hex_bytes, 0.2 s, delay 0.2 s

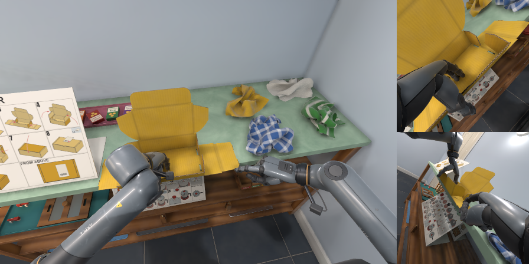R 182 563 315, -45 87 21, -78 -50 38, 0, tips 35 77 94, 30 110 120, 6 41 65, -13 37 60. L -121 550 309, 5 99 -11, -8 -11 -99, 78, tips 17 0 124, 28 -94 125, 6 -94 125, -17 -94 121. Base. Camera 1395, 0 73 68, 100 0 0

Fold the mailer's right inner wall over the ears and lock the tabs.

8077F9802800800800FE7800800800800800800800800800800800800800800800800800800253800800800800800800800800800800800800800800800
